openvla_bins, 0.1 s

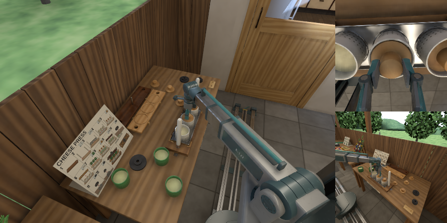R 134 22 1209, 1 69 73, 36 -68 64, 38. Base. Camera 1030, -1 -68 -73

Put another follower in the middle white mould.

129 129 129 128 128 128 145 128 128 128
